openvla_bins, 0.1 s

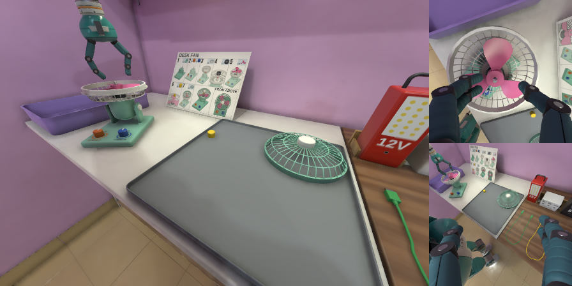R 275 -96 -161, -16 18 97, 99 3 16, 126, tips 0 -75 146, 12 74 147, -12 74 147. L -344 -244 495, 3 83 56, 79 -37 49, 61, tips 0 40 146, 12 -38 147, -12 -39 146. Base. Head 46 32. Camera 260, 0 -85 -53

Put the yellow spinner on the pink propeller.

128 128 128 128 128 128 255 128 128 128 128 128 128 128 128 128 140 126 122 148 123 127 127 128 128 128 128 128 128 128 128 128 128 128 128 128 128
